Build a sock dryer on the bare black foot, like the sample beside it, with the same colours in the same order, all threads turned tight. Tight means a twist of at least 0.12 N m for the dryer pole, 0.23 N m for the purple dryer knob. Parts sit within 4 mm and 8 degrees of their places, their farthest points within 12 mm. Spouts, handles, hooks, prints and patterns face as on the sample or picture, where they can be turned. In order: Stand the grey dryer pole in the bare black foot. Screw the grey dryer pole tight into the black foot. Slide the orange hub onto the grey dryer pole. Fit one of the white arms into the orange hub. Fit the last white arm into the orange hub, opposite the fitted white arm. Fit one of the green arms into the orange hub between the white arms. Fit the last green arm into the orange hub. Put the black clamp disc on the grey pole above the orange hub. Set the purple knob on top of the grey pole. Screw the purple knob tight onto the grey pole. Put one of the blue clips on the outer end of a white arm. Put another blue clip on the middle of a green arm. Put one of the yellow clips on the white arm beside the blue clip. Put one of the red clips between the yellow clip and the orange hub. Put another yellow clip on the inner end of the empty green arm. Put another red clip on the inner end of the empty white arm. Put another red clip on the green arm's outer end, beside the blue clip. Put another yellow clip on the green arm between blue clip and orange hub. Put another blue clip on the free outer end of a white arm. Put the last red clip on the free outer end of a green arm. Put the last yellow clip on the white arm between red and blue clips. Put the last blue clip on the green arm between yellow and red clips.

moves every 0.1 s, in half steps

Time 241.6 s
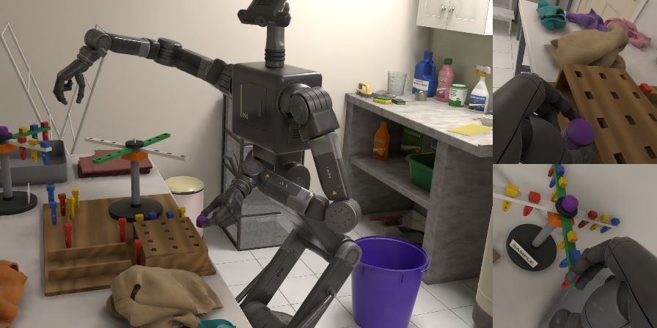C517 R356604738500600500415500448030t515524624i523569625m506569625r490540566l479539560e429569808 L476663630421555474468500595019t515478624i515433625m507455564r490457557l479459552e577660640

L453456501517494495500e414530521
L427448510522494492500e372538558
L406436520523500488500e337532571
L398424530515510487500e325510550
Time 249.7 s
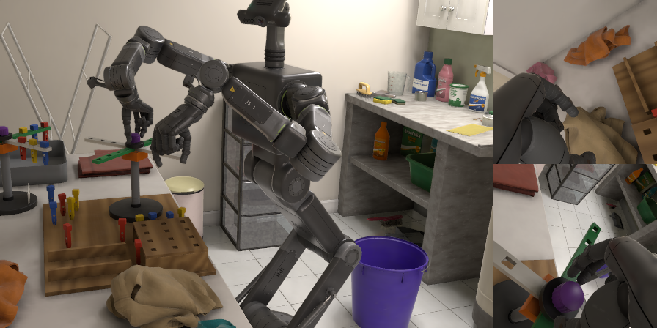C517 R419618685500600500532500595047t515516624i523578625m506578625r490540566l479539560e421554734 L460604582501600500585499552030t515484624i516423626m507456574r490460566l479461560e545598583

hold
hold
Rt500506500i500495500m500495500
R501498504500502500500
Rt500506500i500495500m500495500
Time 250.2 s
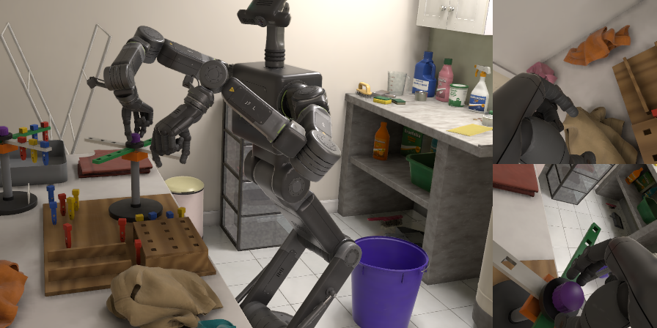C517 R419618685500600500532500595039t515520625i523574625m506574625r490540566l479539560e421554734 L460605582501600500585499552030t515484624i516423626m507456574r490460566l479461560e545598583

R502498502500506500500t500505500i500496500m500495500
R502500502500510500500t500504500i500496500m500495500
R502500502500520500500t500505500i500496500m500495500
R499498504500538500500t500499500i500496500m500495500
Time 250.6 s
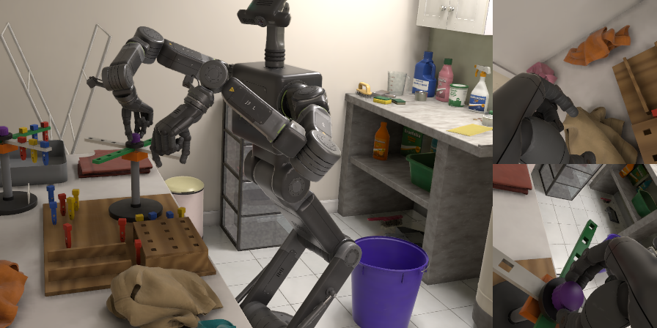C517 R419618685500600500539500592030t515524625i523569625m506569626r490540566l479539560e421555734 L460605582501600500585499552030t515484624i516423626m507456574r490460566l479461560e545598583

R499498504500560500500t501502500i501500500m500499500e493506515
R501500504498584500500t502510498i500498499m500496498r500500499l500500499
R501498504498602500500t502518496i499494499m500493497r500500497l501500497e485504546
R501498504500612498500t502519495i499492498m500491497
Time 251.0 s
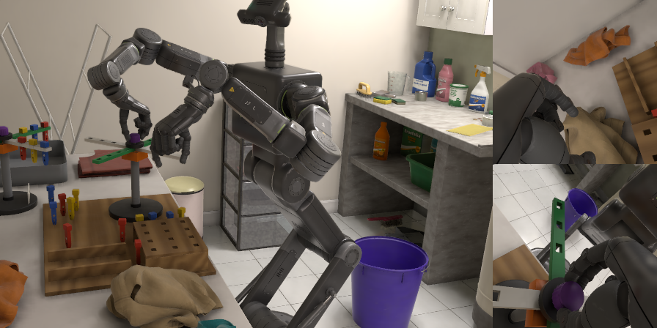C517 R419618685500600500581500558027t515525625i524568625m506567625r490540565l479539559e418556740 L460605582501600500585499552030t515484624i516423626m507456574r490460566l479461560e545598583

R501498504500614498500t502520494i499491498m500491497r500500497l501501497e476524587
R501498504500614500500r500500497l501500497e473544605
R501498504498614500500r500500497l500500498
R503498505498614500500t503519494r500500497l500500498
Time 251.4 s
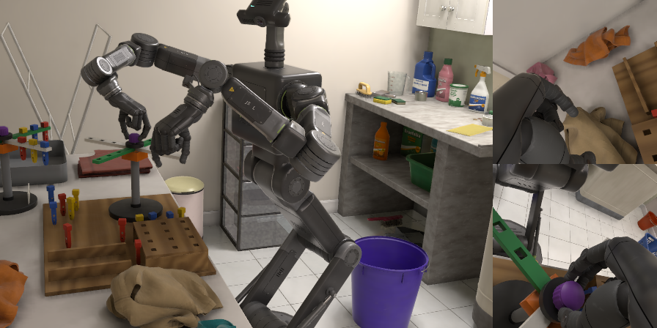C517 R418619685500600500600500492026t514526624i524567625m506567625r490540561l479539555e414562759 L459604582501600500585499552030t515484624i516423626m507456574r490460566l479461560e545598583

R503496505500614500500e506508609
R503498505500614500500r500501497l500501498
R504498503500612502500e527472587
R504498503498604502500
